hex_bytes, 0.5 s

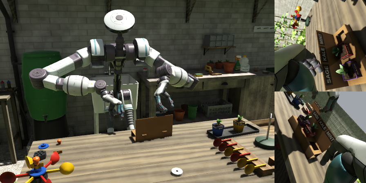R -144 586 1389, 5 92 -38, 79 -27 -55, 38, tips 21 18 153, 22 98 154, 8 54 93. L 190 491 1342, 46 81 -36, 71 -10 69, 61, tips 21 -17 154, 30 -98 155, 5 -99 155. Base. Camera 1502, 0 28 96, 100 1 0

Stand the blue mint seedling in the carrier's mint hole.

800800800800800800AF8800800800800800800800800800507ADFA0A5878704737D7800800800800800800800800800800800800
